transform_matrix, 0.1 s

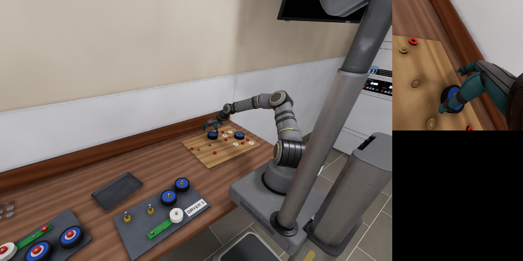R 606 -70 901, -1 0 -100, 90 43 -1, 81, tips 13 -10 103, 18 89 104, 3 89 106. Base. Camera -183 633 1540, 69 -51 -51, -58 -81 3
matrix: -0.426 0.905 -0.006 0.606 0.905 0.426 -0.001 -0.070 0.002 -0.006 -1.000 0.901; gripper: 0.081; thumb: 0.013 -0.010 0.103; index: 0.018 0.089 0.104; middle: 0.003 0.089 0.106
base: 0.000 0.000 0.000

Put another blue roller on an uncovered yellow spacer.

matrix: -0.415 0.910 0.001 0.625 0.910 0.415 -0.008 -0.103 -0.008 -0.002 -1.000 0.883; index: 0.018 0.088 0.105; middle: 0.003 0.089 0.105
